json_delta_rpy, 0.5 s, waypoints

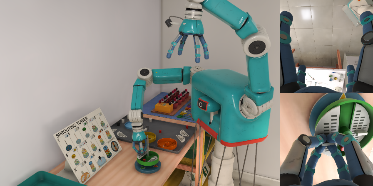R 439 -142 85, -9 12 -99, 11 99 11, 6, tips 0 -9 123, 10 0 122, 0 11 122, -11 0 122. L 395 334 716, 10 0 -100, 0 -100 0, 126, tips 0 73 123, 73 0 123, 0 -73 123, -73 0 123. Base. Camera 839 1264 916, -26 -91 -31, -96 28 -2

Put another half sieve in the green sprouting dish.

{"right": {"position": {"x": -3.0, "y": 0.6, "z": 8.1}, "rotation": {"roll": 0.0, "pitch": 0.1, "yaw": -1.9}, "grip": 0.00, "thumb": {"thumb_x": 0.0, "thumb_y": 10.3, "thumb_z": -6.0}, "index": {"index_x": -14.1, "index_y": 0.0, "index_z": -8.6}, "middle": {"middle_x": 0.0, "middle_y": -14.6, "middle_z": -8.7}, "ring": {"ring_x": 14.1, "ring_y": 0.0, "ring_z": -7.9}}, "left": {"position": {"x": 0.1, "y": 0.0, "z": 0.0}}}
